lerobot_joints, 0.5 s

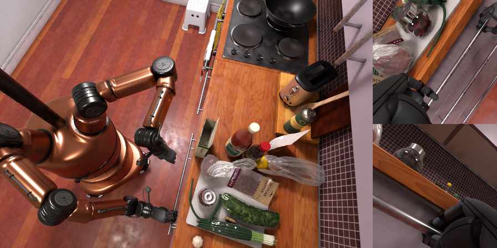R joints -12 96 14 68 -34 -59 1, 580 256 808, 47 71 -52, 58 20 79, 0, tips 11 34 103, 17 38 103, 4 36 103, -10 40 100. L joints 87 64 97 135 -104 91 86, 362 326 927, -18 -13 -97, -76 -62 22, 50, tips 9 11 102, 12 -67 105, 5 -37 62, -8 -34 56. Torso joints 94. Camera 549 261 1833, -29 24 -93, 52 85 6
{"right_j1.pos": -11.6, "right_j2.pos": 96.3, "right_j3.pos": 14.2, "right_j4.pos": 67.9, "right_j5.pos": -33.7, "right_j6.pos": -59.1, "right_j7.pos": 0.6, "right_grip.pos": 0, "right_thumb_x.pos": 11.0, "right_thumb_y.pos": 33.7, "right_thumb_z.pos": 102.8, "right_index_x.pos": 17.4, "right_index_y.pos": 37.6, "right_index_z.pos": 102.8, "right_middle_x.pos": 3.8, "right_middle_y.pos": 36.0, "right_middle_z.pos": 102.6, "right_ring_x.pos": -10.4, "right_ring_y.pos": 40.5, "right_ring_z.pos": 100.1, "left_j1.pos": 87.0, "left_j2.pos": 64.3, "left_j3.pos": 97.3, "left_j4.pos": 134.5, "left_j5.pos": -104.3, "left_j6.pos": 91.0, "left_j7.pos": 86.2, "left_grip.pos": 63, "left_thumb_x.pos": 8.5, "left_thumb_y.pos": 11.3, "left_thumb_z.pos": 102.5, "left_index_x.pos": 12.2, "left_index_y.pos": -66.8, "left_index_z.pos": 104.9, "left_middle_x.pos": 5.1, "left_middle_y.pos": -36.6, "left_middle_z.pos": 62.1, "left_ring_x.pos": -8.4, "left_ring_y.pos": -33.7, "left_ring_z.pos": 55.7, "t1.pos": 93.7}

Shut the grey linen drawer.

{"right_j1.pos": -11.6, "right_j2.pos": 95.5, "right_j3.pos": 14.3, "right_j4.pos": 68.8, "right_j5.pos": -33.2, "right_j6.pos": -59.0, "right_j7.pos": 0.0, "right_grip.pos": 4, "right_thumb_x.pos": 11.5, "right_thumb_y.pos": 25.5, "right_thumb_z.pos": 103.2, "right_index_x.pos": 17.8, "right_index_y.pos": 46.8, "right_index_z.pos": 103.5, "right_middle_x.pos": 3.2, "right_middle_y.pos": 45.2, "right_middle_z.pos": 103.3, "right_ring_x.pos": -10.4, "right_ring_y.pos": 47.9, "right_ring_z.pos": 100.3, "left_j1.pos": 87.0, "left_j2.pos": 64.3, "left_j3.pos": 97.3, "left_j4.pos": 134.6, "left_j5.pos": -104.3, "left_j6.pos": 91.0, "left_j7.pos": 86.2, "left_grip.pos": 62, "left_thumb_x.pos": 8.4, "left_thumb_y.pos": 11.5, "left_thumb_z.pos": 103.0, "left_index_x.pos": 12.2, "left_index_y.pos": -66.9, "left_index_z.pos": 104.9, "left_middle_x.pos": 5.5, "left_middle_y.pos": -36.6, "left_middle_z.pos": 62.8, "left_ring_x.pos": -8.4, "left_ring_y.pos": -33.7, "left_ring_z.pos": 55.9, "t1.pos": 93.9}
